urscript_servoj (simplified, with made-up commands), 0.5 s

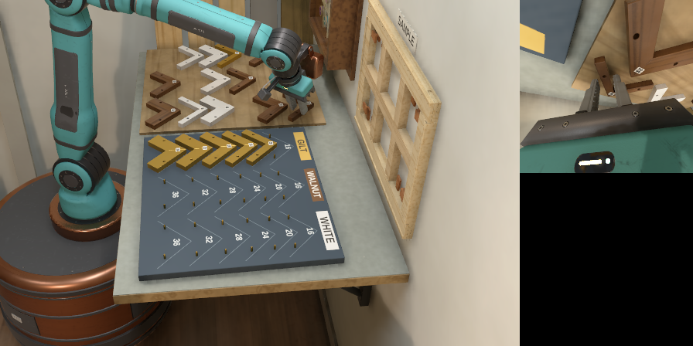R joints 27 3 102 22 66 -72, 682 -235 36, 30 23 -93, -61 79 0, 26. Camera 254 -1600 946, 18 76 -62, 97 -23 0
servoj([0.4774, 0.0598, 1.7854, 0.3871, 1.1518, -1.2639])
rq_move(195)

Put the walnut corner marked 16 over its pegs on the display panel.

servoj([0.4769, 0.0633, 1.7988, 0.3893, 1.1354, -1.2701])
